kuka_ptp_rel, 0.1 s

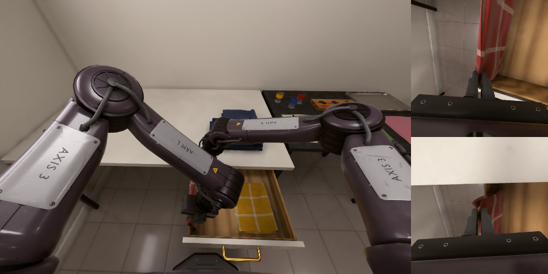R joints 92 18 -113 90 -47 7 -15, 481 48 821, 1 37 -93, -2 -93 -37, 6. L joints 106 -8 -124 112 -71 11 22, 305 53 822, 1 37 -93, -2 -93 -37, 5. Torso joints 693. Base. Head 0 46. Camera 137 -1 1405, 69 0 -72, 0 -100 0

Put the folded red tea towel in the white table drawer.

R: PTP_REL {A1 -0.13, A2 0.30, A3 -0.15, A4 0.16, A5 0.17, A6 -0.12, A7 -0.21}
R: GRIP(5.8)
L: PTP_REL {A1 -0.41, A2 -0.41, A3 -0.22, A4 -0.51, A5 0.11, A6 -0.17, A7 0.00}
